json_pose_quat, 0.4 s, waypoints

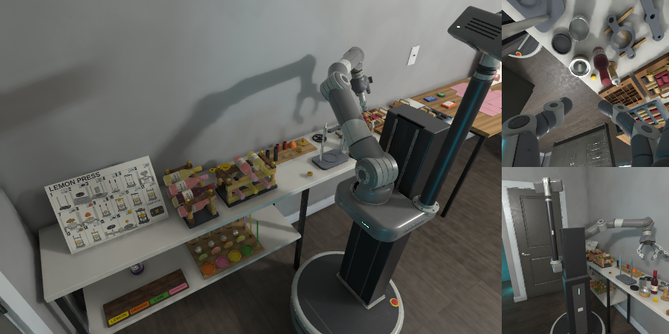R -416 -496 1081, -29 25 -93, -69 -73 2, 40, tips 0 -33 176, 30 124 157, 0 31 178, -30 124 157. Base. Camera 911 565 1906, -39 -68 -62, -86 50 -1
{"arm": {"position": [-0.416, -0.496, 1.081], "rotation": [0.061, -0.911, 0.365, 0.183], "gripper": 0.040, "thumb": [0.000, -0.033, 0.176], "index": [0.030, 0.124, 0.157], "middle": [0.000, 0.031, 0.178], "ring": [-0.030, 0.124, 0.157]}, "base": [0.000, 0.000, 0.000]}

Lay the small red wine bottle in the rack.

{"arm": {"position": [-0.467, -0.520, 1.031], "rotation": [0.061, -0.917, 0.331, 0.216]}}
